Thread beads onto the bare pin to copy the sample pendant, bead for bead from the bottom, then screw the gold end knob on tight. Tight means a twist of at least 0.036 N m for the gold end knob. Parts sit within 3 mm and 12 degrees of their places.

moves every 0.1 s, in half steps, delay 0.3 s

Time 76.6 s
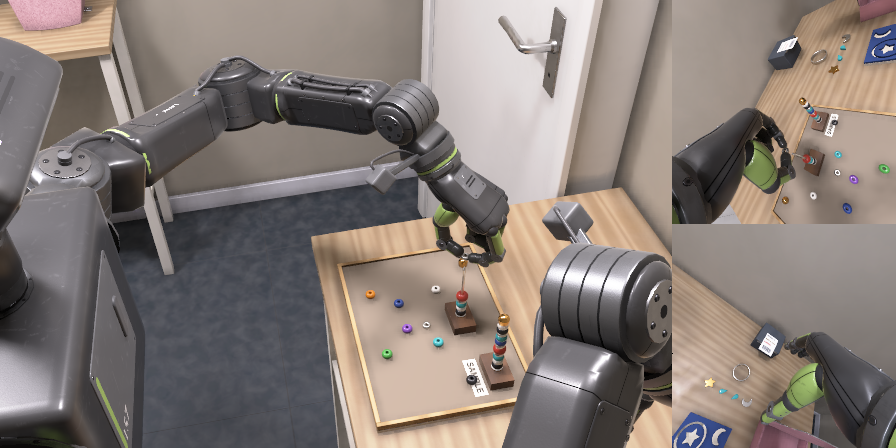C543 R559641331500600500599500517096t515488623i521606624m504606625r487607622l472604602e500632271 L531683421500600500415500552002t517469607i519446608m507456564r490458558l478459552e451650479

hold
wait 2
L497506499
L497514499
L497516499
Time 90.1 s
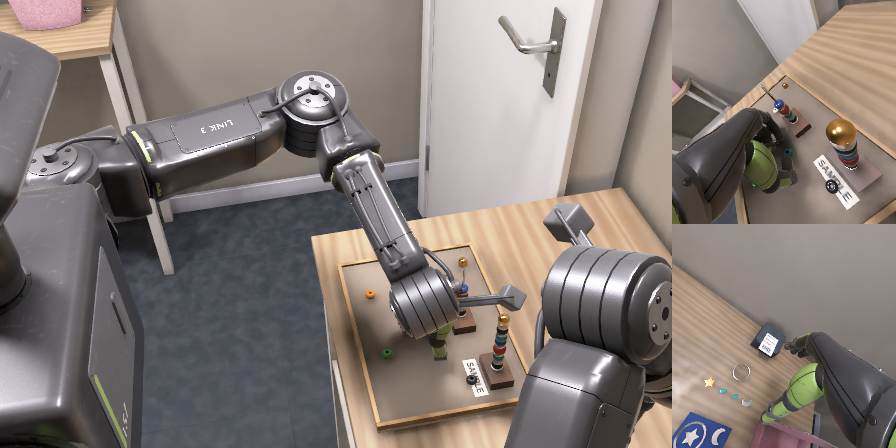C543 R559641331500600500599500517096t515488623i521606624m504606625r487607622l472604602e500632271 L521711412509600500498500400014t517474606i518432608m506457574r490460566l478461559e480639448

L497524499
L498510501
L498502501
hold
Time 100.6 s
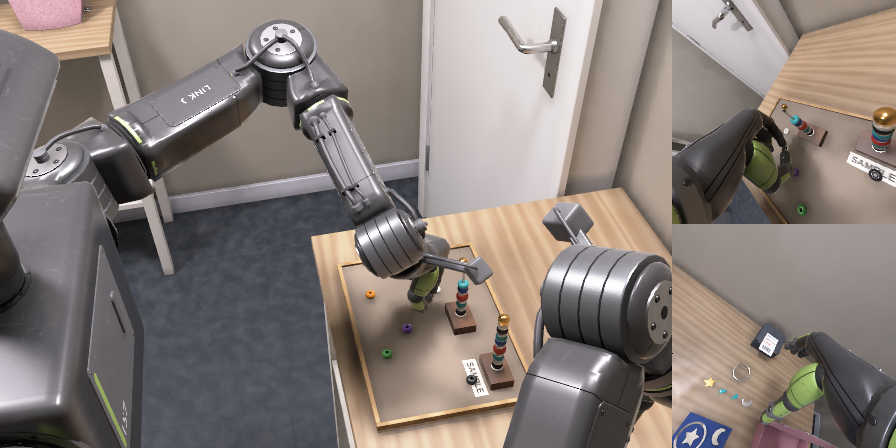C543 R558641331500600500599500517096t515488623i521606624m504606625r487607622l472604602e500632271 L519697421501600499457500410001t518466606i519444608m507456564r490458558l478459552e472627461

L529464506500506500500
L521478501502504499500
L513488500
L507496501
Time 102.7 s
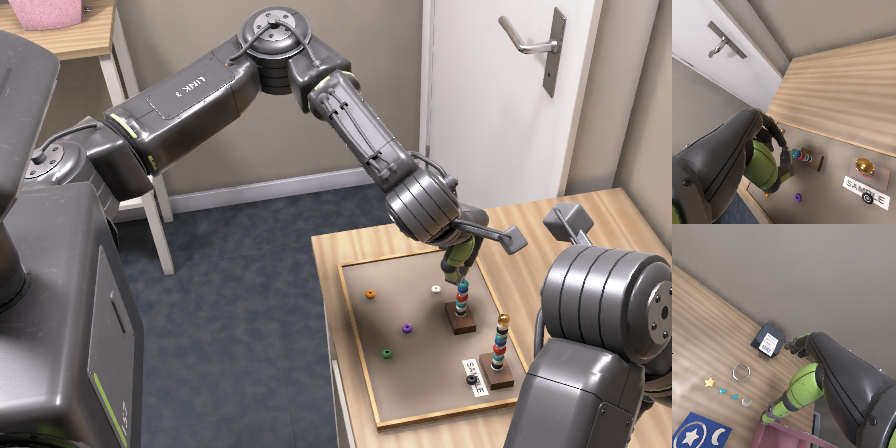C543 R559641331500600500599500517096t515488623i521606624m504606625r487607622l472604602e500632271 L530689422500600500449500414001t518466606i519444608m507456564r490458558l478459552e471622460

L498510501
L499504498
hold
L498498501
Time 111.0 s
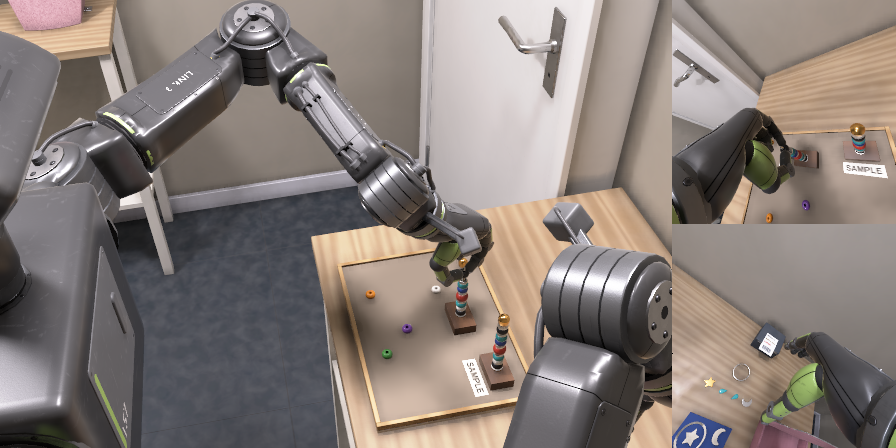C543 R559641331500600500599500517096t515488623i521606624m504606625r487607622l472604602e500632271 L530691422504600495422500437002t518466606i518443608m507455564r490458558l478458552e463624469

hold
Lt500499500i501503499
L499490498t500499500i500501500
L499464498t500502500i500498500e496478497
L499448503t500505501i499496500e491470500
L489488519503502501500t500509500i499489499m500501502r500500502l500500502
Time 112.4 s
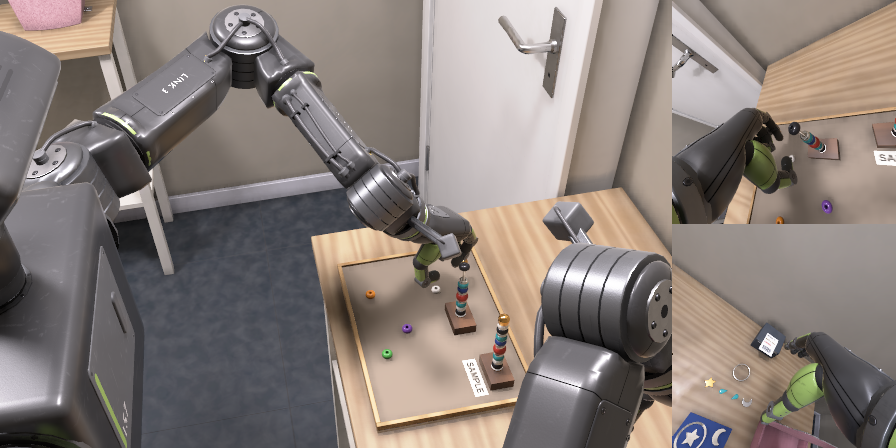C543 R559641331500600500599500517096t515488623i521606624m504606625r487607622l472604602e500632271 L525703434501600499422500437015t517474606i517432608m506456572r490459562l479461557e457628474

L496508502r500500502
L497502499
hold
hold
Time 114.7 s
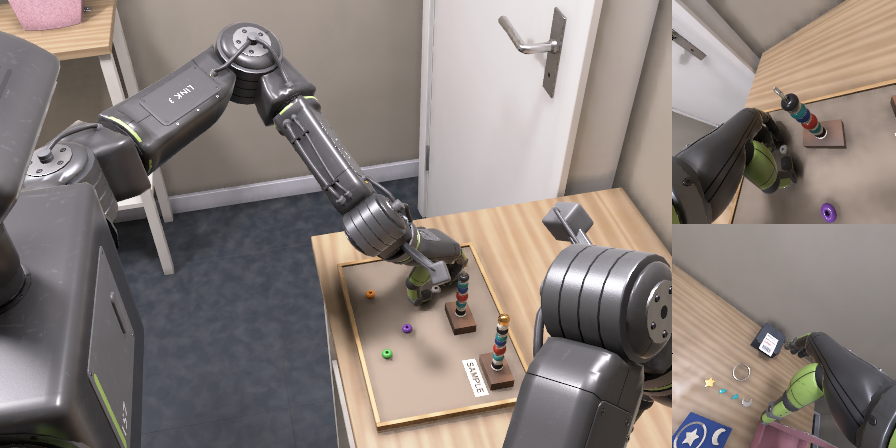C543 R559641331500600500599500517096t515488623i521606624m504606625r487607622l472604602e500632271 L523715437501600500422500437014t517474606i517432607m506457574r490459566l479461560e458635475

hold
Lt500503500i500504500
Lt500504500i500504501
Li500504501
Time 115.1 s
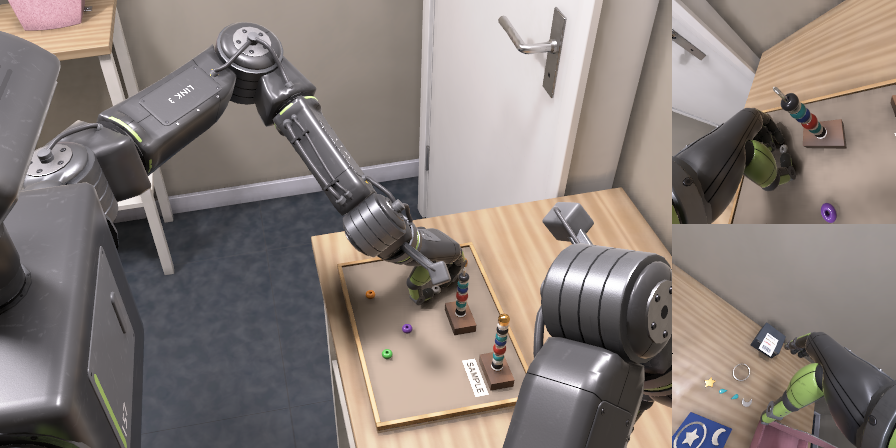C543 R559641331500600500599500517096t515488623i521606624m504606625r487607622l472604602e500632271 L523715437500600500422500437006t517469606i518438607m506457574r490459566l479461560e458635475

Li500504500
Li501505500
L497498499i501505500
hold
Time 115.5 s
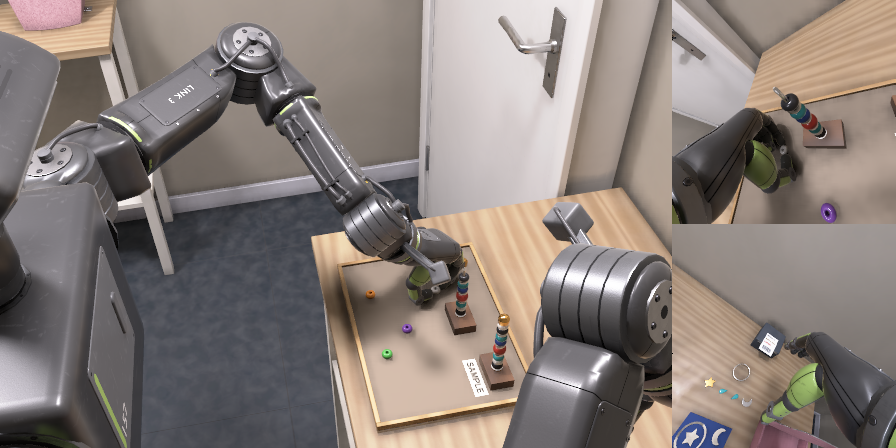C543 R559641331500600500599500517096t515488623i521606624m504606625r487607622l472604602e500632271 L523715437501600500422500437007t517472606i518442608m506457574r490459566l479461560e458635475

Lt501498500i500501500
Lt501495499i500502498m500500499r500500498l500500498
Lm500500497r500500497l501500497
Li500503499
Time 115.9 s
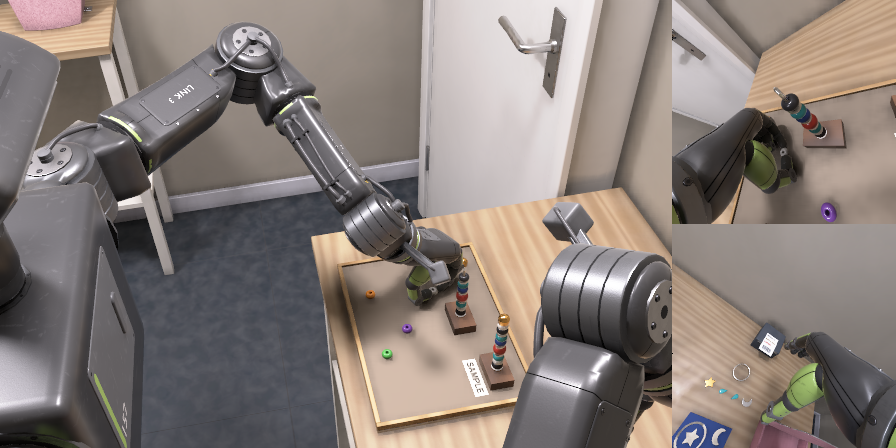C543 R559641331500600500599500517096t515488623i521606624m504606625r487607622l472604602e500632271 L523715437500600500422500437006t517472606i519447608m506457574r490459566l479461560e458635475

Lt499499499i500503499m500500497r500500497l501500497
Lm500500497
L498494501m500500497r500499498l500499498
L498488501i501503498
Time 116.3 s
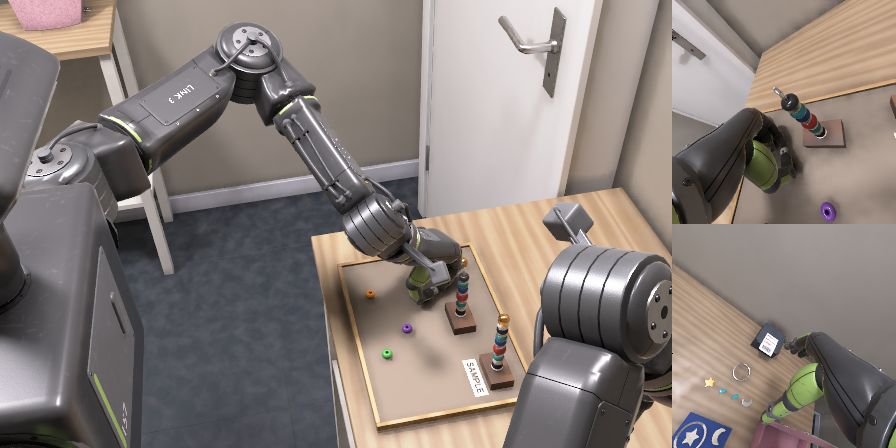C543 R559641331500600500599500517096t515488623i521606624m504606625r487607622l472604602e500632271 L523715437500600500422500437003t518469606i519446608m506456571r490459563l479461557e458635475

L497462499e495478503
L497426499e487460506
L502402490e488452504
L509402478e502454490
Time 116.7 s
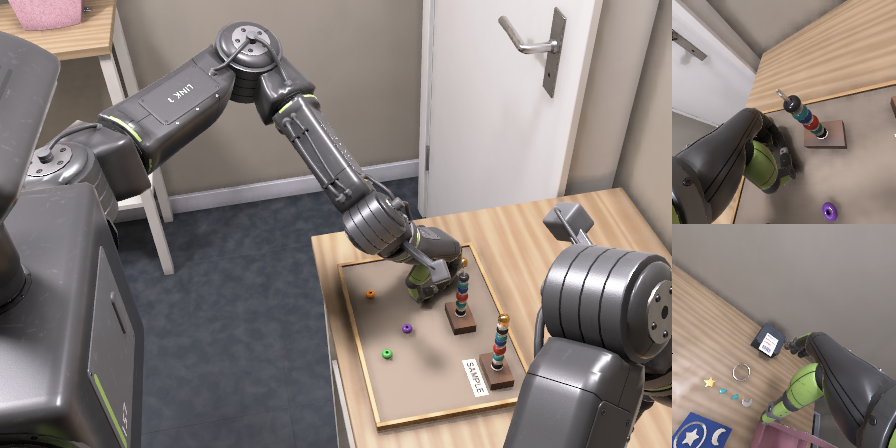C543 R559641331500600500599500517096t515488623i521606624m504606625r487607622l472604602e500632271 L523714437500600500422500437003t517469606i519446608m506456568r490459561l479460555e457634475

L517412463
L526424454
L528442453
L521458461
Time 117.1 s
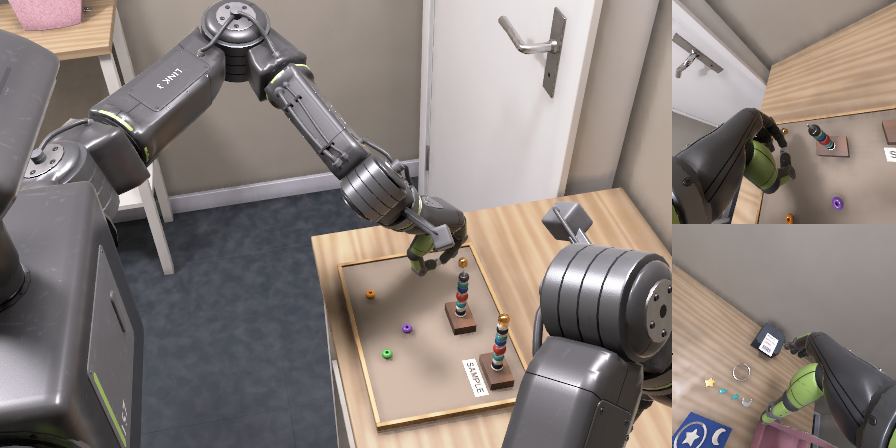C543 R558641331500600500599500517096t515488623i521606624m504606625r487607622l472604602e500632271 L524696435501600500422500437003t517469606i519446608m506456568r490459561l479460555e456625475

L513472471
L508486480
L504494489
L502500495
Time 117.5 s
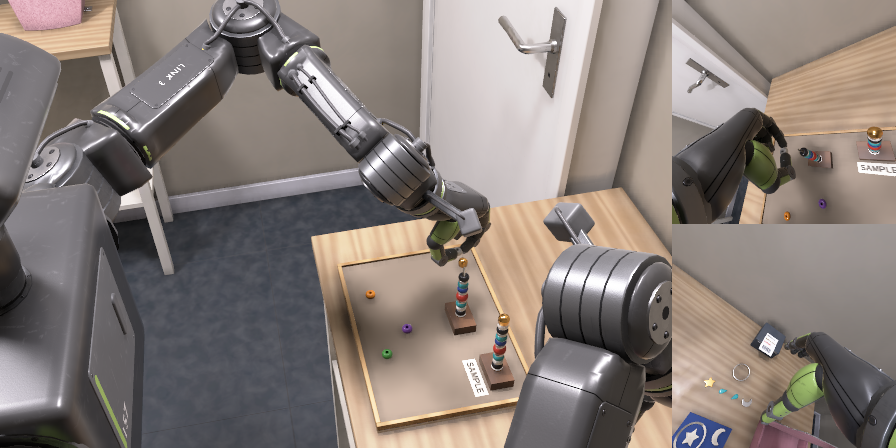C543 R559641331500600500599500517096t515488623i521606624m504606625r487607622l472604602e500632271 L529684426500600500422500437003t517469606i519446608m506456568r490459561l479460555e462619469

L500502500
L498504501
hold
hold
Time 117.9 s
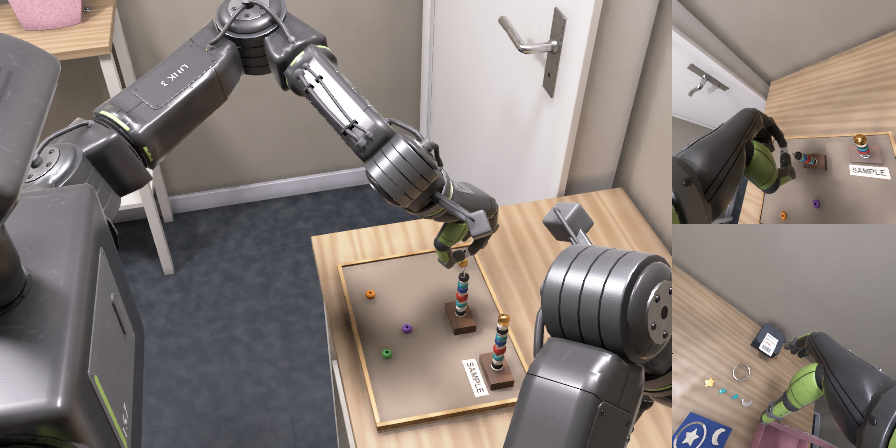C543 R559641331500600500599500517096t515488623i521606624m504606625r487607622l472604602e500632271 L531682423500600500422500437003t517469606i519446608m506456568r490459561l479460555e464618467

hold
L498506501
L500514500e505502497
L499516498i501504497
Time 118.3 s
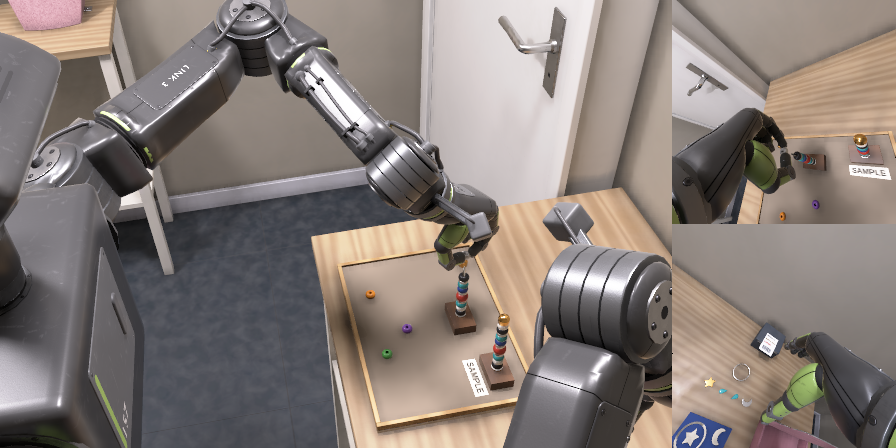C543 R559641331500600500599500517096t515488623i521606624m504606625r487607622l472604602e500632271 L531683423500600500422500437003t517469606i519446608m506456568r490459561l479460555e464619467

L499512498
L496512500
L496510500
L496510500
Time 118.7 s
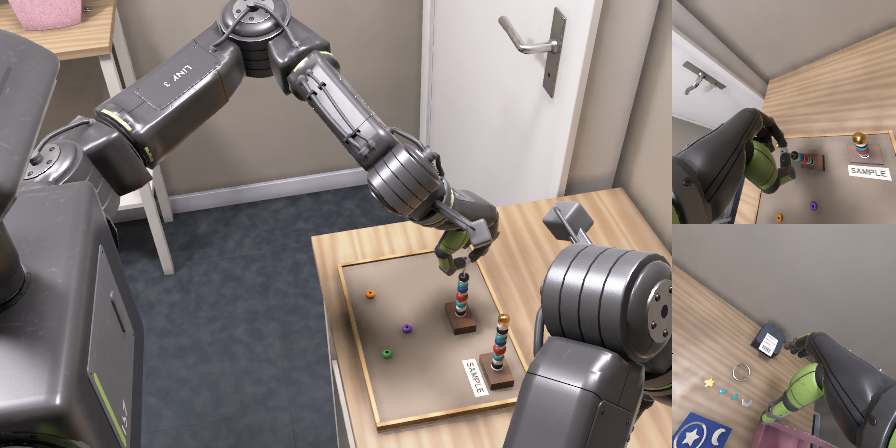C543 R559641331500600500599500517096t515488623i521606624m504606625r487607622l472604602e500632271 L531686423500600500422500437003t517469606i520446608m506456568r490459561l479460555e465619466

L497512499
L497510499
L500508500
hold
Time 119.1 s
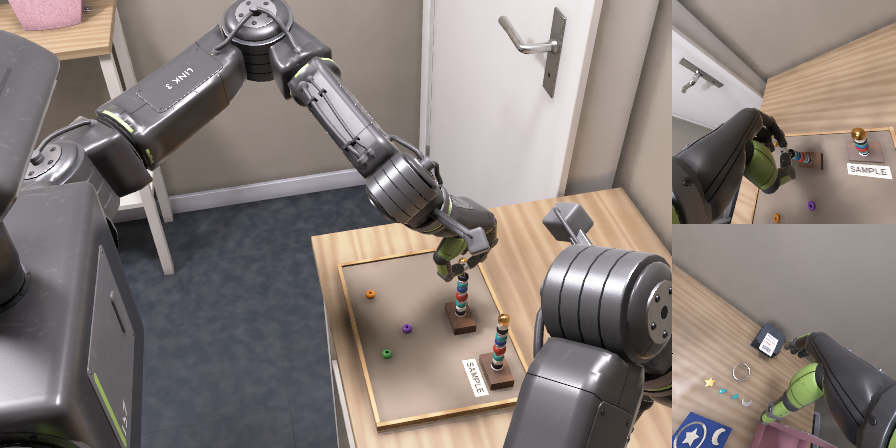C543 R559641331500600500599500517096t515488623i521606624m504606625r487607622l472604602e500632271 L531688423500600500422500437002t517469606i520446608m506456568r490459561l479460555e465621466

hold
hold
L497496499i500502499
L497490499t500500499i500501500
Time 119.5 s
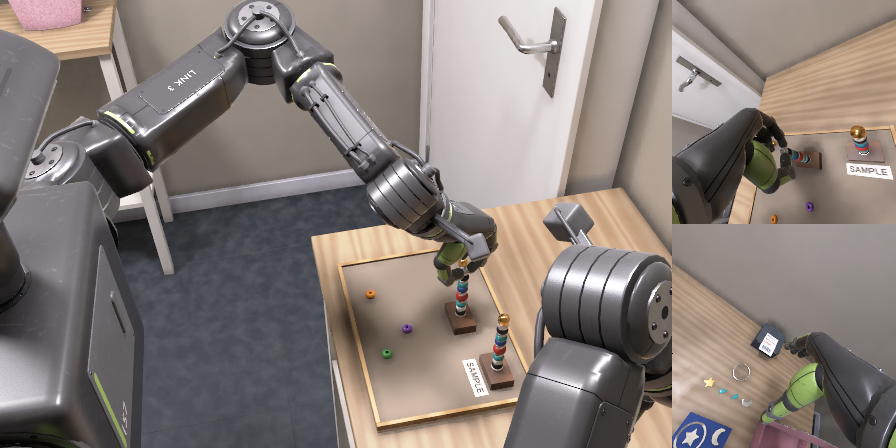C543 R559641331500600500599500517096t515488623i521606624m504606625r487607622l472604602e500632271 L531690423500600500422500437002t517469606i520446608m506456568r490459561l479460555e465622466

L498472501t500502500i500498500
L499458507t500505501i500496499
L504474536t499508500i499486499m500500502r500500501l500500501
L509502567t500506501i498488500m500500504r500501503l500501502e468504529
L508534574t501500500m500500505r500502503l500501503e470518530
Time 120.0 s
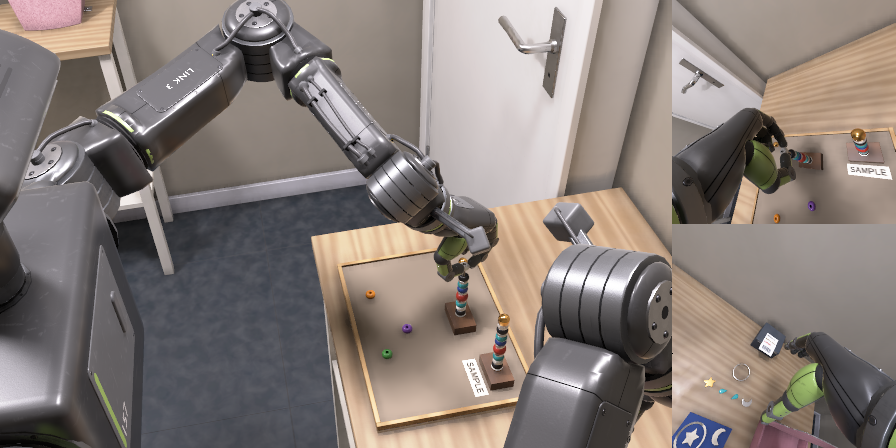C543 R559641331500600500599500517096t515488623i521606624m504606625r487607622l472604602e500632271 L531687423501600500422500437004t517470606i520445608m506456568r490459561l479460555e465621467

L505556564t501497500m500500504r500501503e479530526
L504570558r500500502l500500502e486536521
L505572555r500500502l500500502e487536515
L505564551i499500500m500500501e490534512
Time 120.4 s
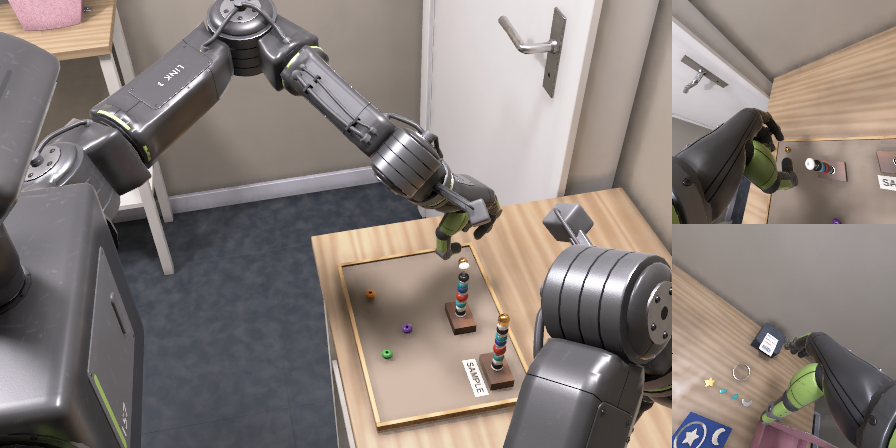C543 R558640331500600500599500517096t515488623i521606624m504606625r487607622l472604602e500632271 L533690435500600500422500437016t517475606i518433608m506457572r490460563l479461557e459622472

L505554542r500500501e495528507
L503538528
L500528513
L500514504
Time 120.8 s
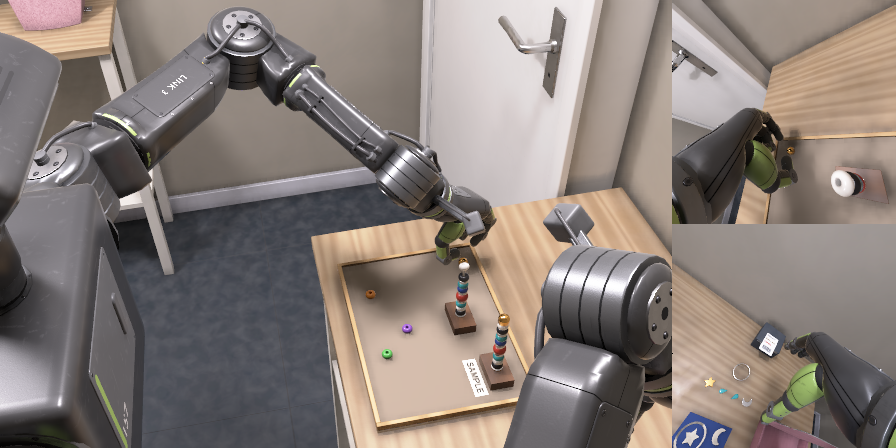C543 R559641331500600500599500517096t515488623i521606624m504606625r487607622l472604602e500632271 L534704447500600500422500437013t518473606i517433608m506457574r490460566l479461559e456629475

L500508500
hold
hold
L497498499
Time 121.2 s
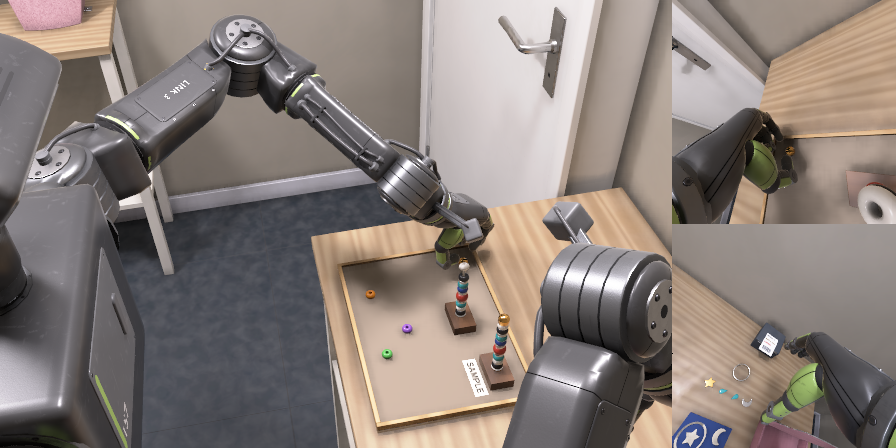C543 R559641331500600500599500517096t515488623i521606624m504606625r487607622l472604602e500632271 L535710450500600500422500437013t518473606i517433608m506457574r490460566l479461559e456632476

hold
L497500499
L496510497
L496520497
L497518499
L498510501
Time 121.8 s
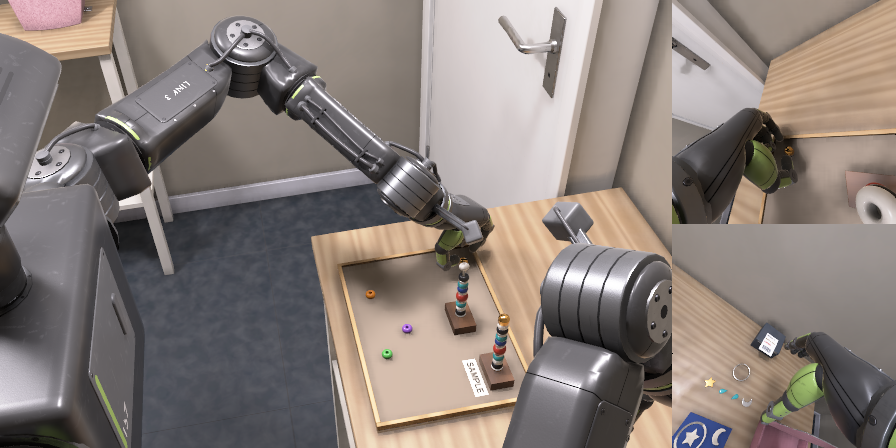C543 R559641331500600500599500517096t515488623i521606624m504606625r487607622l472604602e500632271 L535711450500600500422500437013t518473606i517433608m506457574r490460566l479461559e456633476

hold
hold
hold
L497500499t500495500i500504501
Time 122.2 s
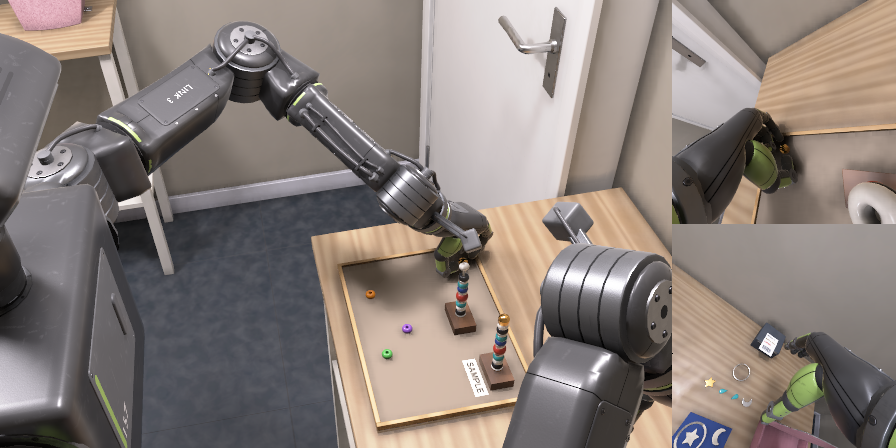C543 R558641331500600500599500517096t515488623i521606624m504606625r487607622l472604602e500632271 L535714450501600500422501437013t518473606i517433607m506457574r490460566l479461559e457634475

L497498499
hold
Li501505500
Li501505500
Lt500499501i501505500
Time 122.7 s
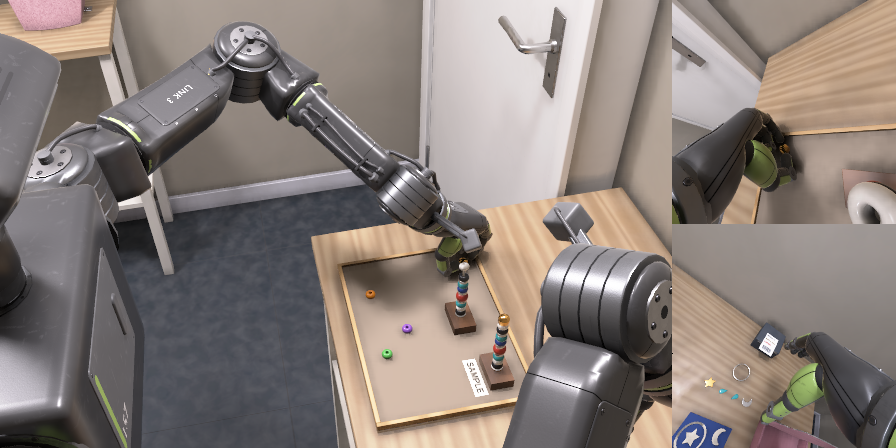C543 R559641331500600500599500517096t515488623i521606624m504606625r487607622l472604602e500632271 L535714450501600500422500437008t518469606i518436608m506457574r490460566l479461559e457635475

Lt500498501i500505500
Lt500497500i500501499
Lt500499499i500502499
Lt501497497i501504497m500500497r500500497l500500498
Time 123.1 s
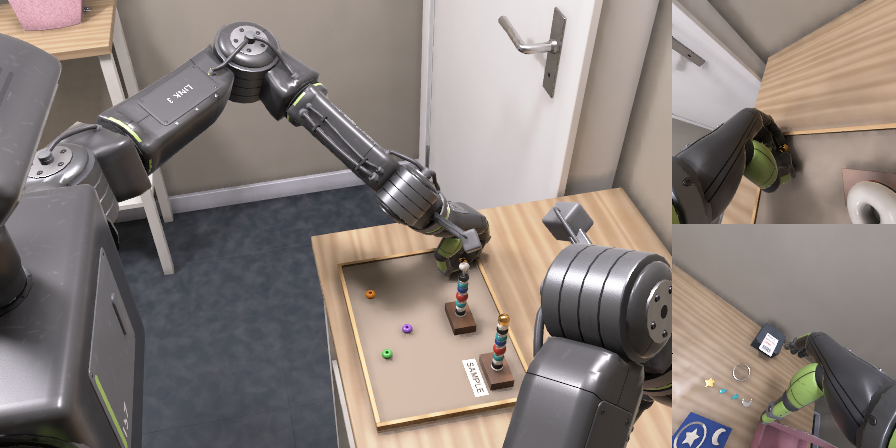C543 R559641331500600500599500517096t515488623i521606624m504606625r487607622l472604602e500632271 L534714450500600500422500437004t518468607i519441608m506457574r490460566l479461559e457635475

Ll501500497
L497490499t501496498i501505498m500500497r500500497
L497476495500498500500t500497499m500500497r500500497l501499497
L496446478500484500500m500500497r500500497
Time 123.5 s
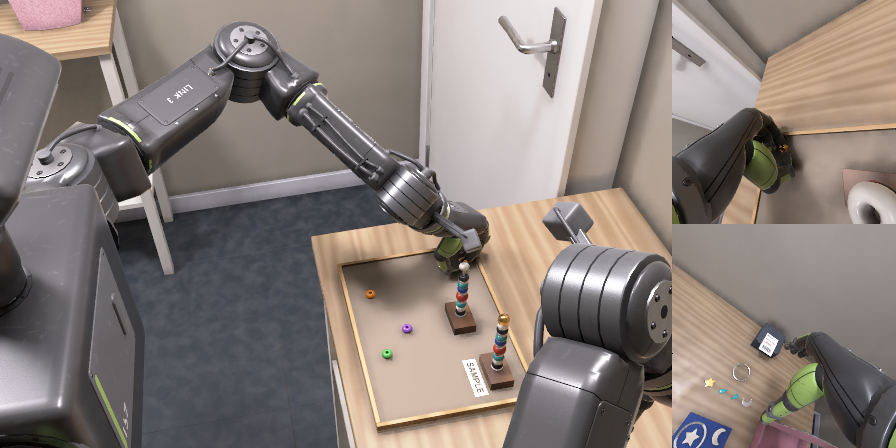C543 R559641331500600500599500517096t515488623i521606624m504606625r487607622l472604602e500632271 L534714450500600500422500437002t518467606i518442608m506457573r490460565l479461558e457635476

L491420460500470500500t499497499m500500497l500500498e526462476
L490410447500460500500m500500497r500499497l500500498e535454467
L489410441500454500500e541456457
L489412441500452500500m500500497l500499498e545460451
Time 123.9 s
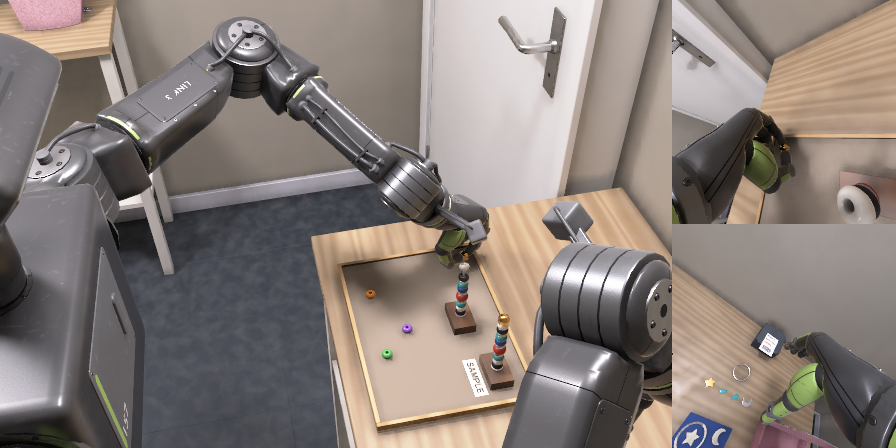C543 R559641331500600500599500517096t515488623i521606624m504606625r487607622l472604602e500632271 L534707447501600500427500431002t518467606i519442608m506457569r490460561l479460555e457632475

L488416444501452502500e543464447
L489432441501458502500m500499498r500499499l500499499e541470444
L488456439499464503500e540482445
L488480448498472501500e533490455
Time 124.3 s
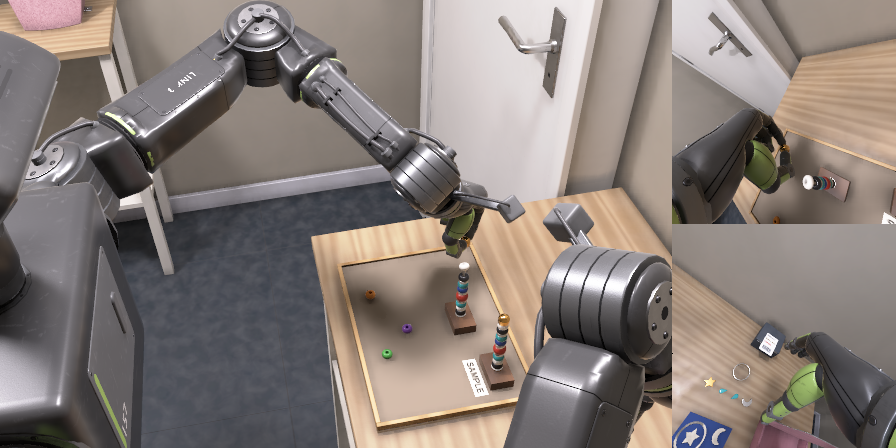C543 R559641331500600500599500517096t515488623i521606624m504606625r487607622l472604602e500632271 L532688436501600500454500411002t517466606i519442608m506456566r490459559l479460553e465623467

L492498462500480500500e526490463
L494510479500488500500e517492471
L496508488e509492482
L497504495
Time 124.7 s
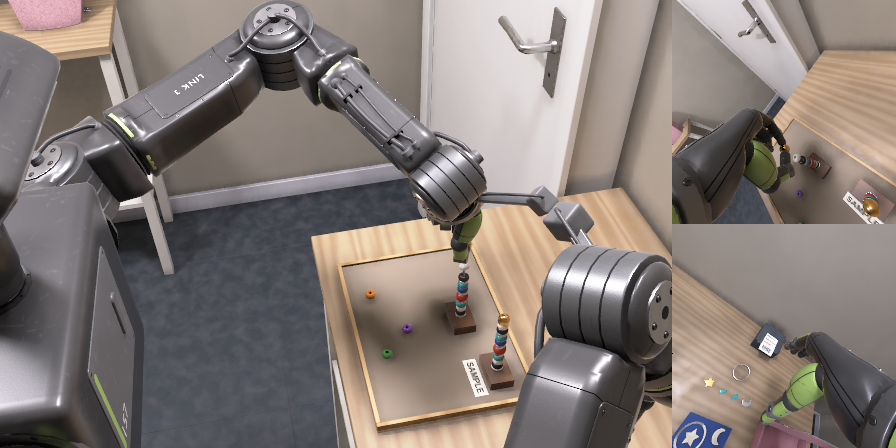C543 R559640331500600500599500517096t515488623i521606624m504606625r487607622l472604602e500632271 L530681424501600499477500403002t517466606i519442608m506456564r490458558l479459552e473618457

L498500501500500500500
hold
L499500503
hold
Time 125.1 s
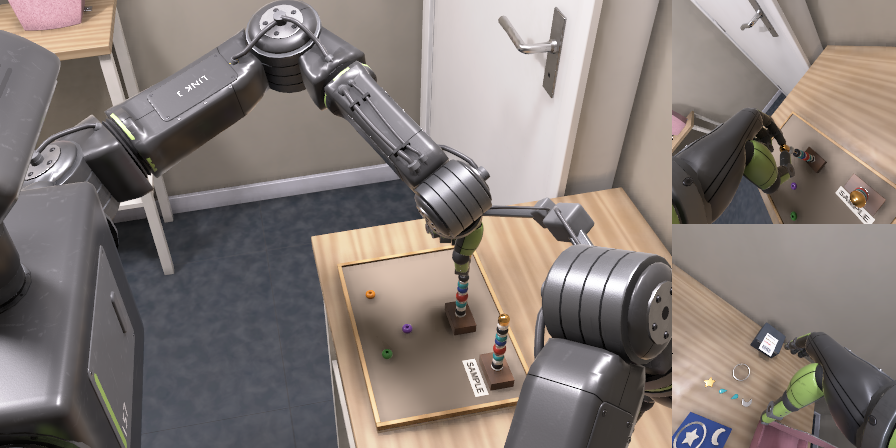C543 R559641331500600500599500517096t515488623i521606624m504606625r487607622l472604602e500632271 L530683422501600499480500402002t517466606i519442608m506456564r490458558l478459552e475617453

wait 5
L496498502
hold
hold
hold
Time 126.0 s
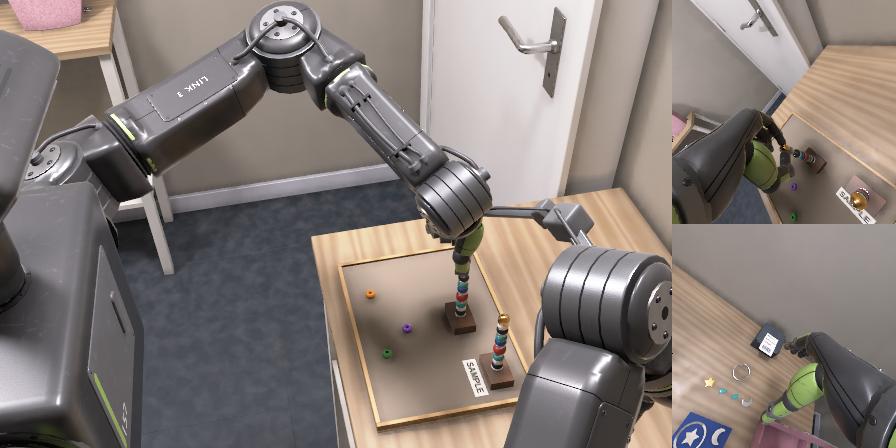C543 R559641331500600500599500517096t515488623i521606624m504606625r487607622l472604602e500632271 L530683422500600500480500402002t517466606i519442608m506456564r490458558l478459552e475617453

L498500501
L496502504
L495506509
L495506509
L496504506
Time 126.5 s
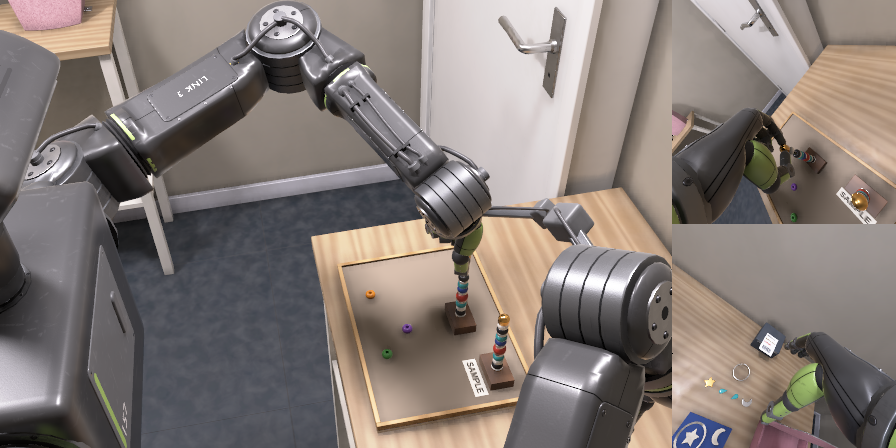C543 R559641331500600500599500517096t515488623i521606624m504606625r487607622l472604602e500632271 L529683422500600500480500402002t517466606i519442608m506456564r490458558l478459552e475617453

L498502501
L499502498
L500502496
L499502494
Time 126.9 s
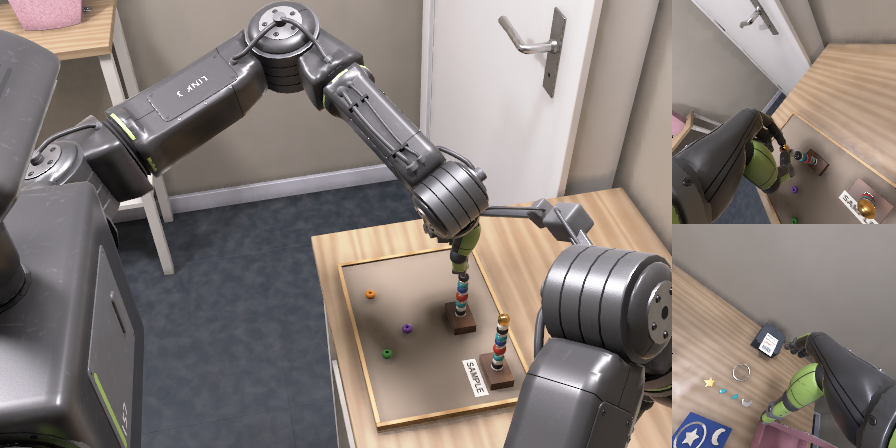C543 R559641331500600500599500517096t515488623i521606624m504606625r487607622l472604602e500632271 L529685424500600500481500402002t517466606i519442608m506456564r490458558l478459552e474618454

L498502492
L496500493
L497500495
L499500494
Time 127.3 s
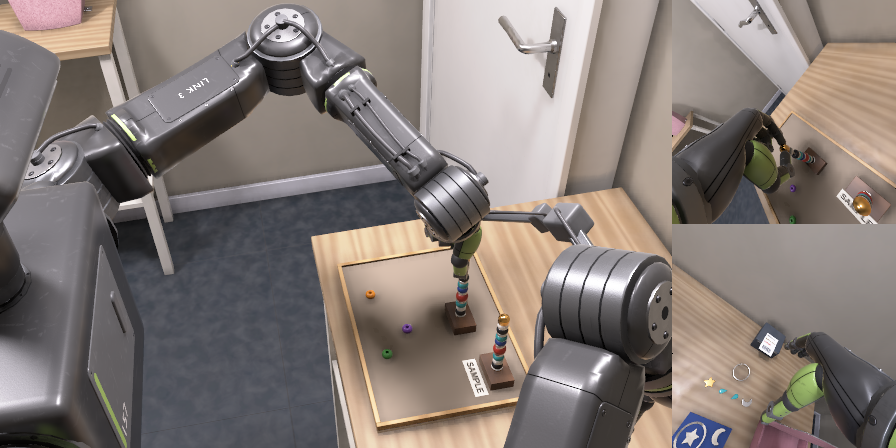C543 R559641331500600500599500517096t515488623i521606624m504606625r487607622l472604602e500632271 L529686422500600500480500402002t517466606i519442608m506456564r490458558l478459552e475618453

L500500496
hold
hold
L496492502
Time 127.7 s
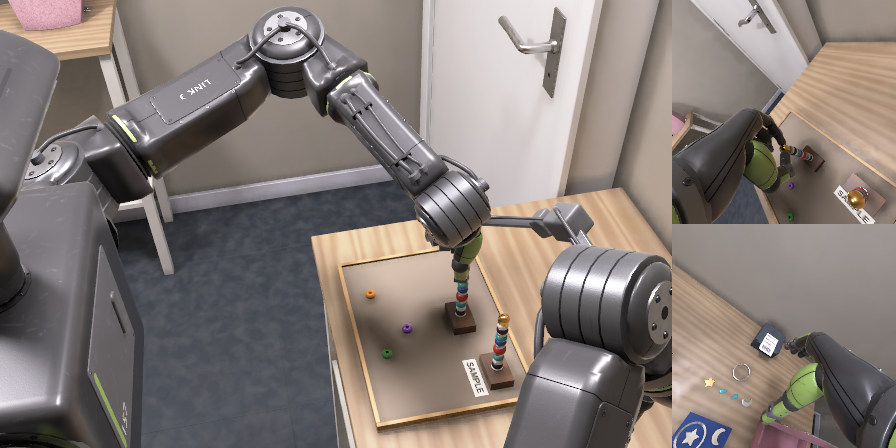C543 R559641331500600500599500517096t515488623i521606624m504606625r487607622l472604602e500632271 L530686421500600500480500402002t517466606i519442608m506456564r490458558l478459552e476619453

L497486504
L500484504
L500488504
hold
L496496502
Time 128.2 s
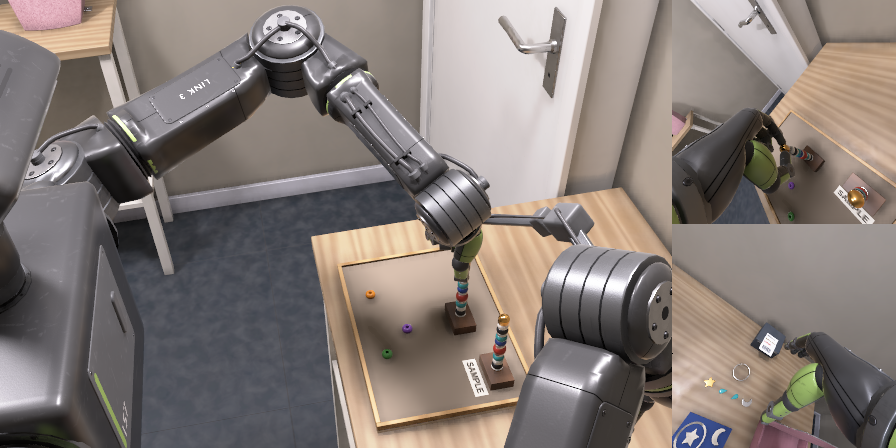C543 R559641331500600500599500517096t515488623i521606624m504606625r487607622l472604602e500632271 L529685421500600500480500402002t517466606i519442608m506456564r490458558l478459552e475618453

hold
hold
hold
L500504500
L500508500
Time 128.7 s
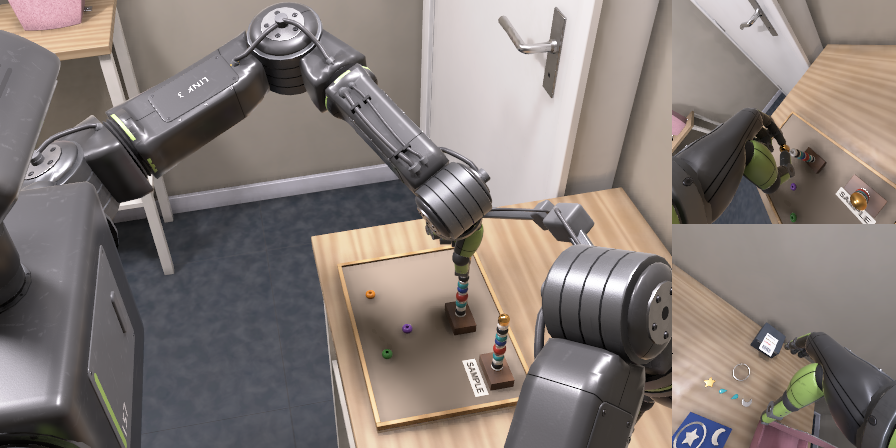C543 R559641331500600500599500517096t515488623i521606624m504606625r487607622l472604602e500632271 L530683422500600500480500402002t517466606i519442608m506456564r490458558l478459552e475618453

L498510501
L498510501
L496508502
L498506501
L498506501
